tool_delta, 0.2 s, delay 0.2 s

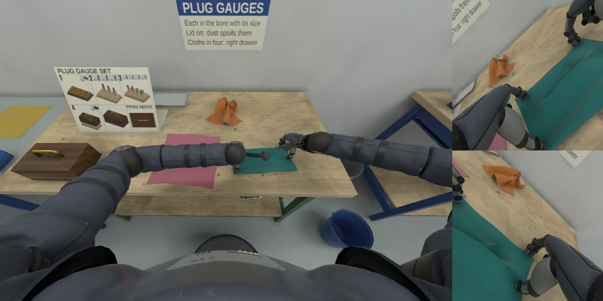R 278 576 410, 0 100 2, -15 -2 99, 56, tips 16 10 125, 24 80 125, 7 81 125, -10 40 66, -21 39 59. L 51 577 364, 0 100 0, -10 0 -100, 89, tips 15 6 124, 24 -96 126, 6 -101 125, -10 -40 66, -22 -39 60. Base. Head 0 54. Camera 1493, 0 81 58, 100 0 0

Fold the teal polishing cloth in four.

R497504502500500500507t499496500i500503500m500502500l499500499 L498495500500500500507t500504500i500493500m500498500r500500500l500500500 B500500500
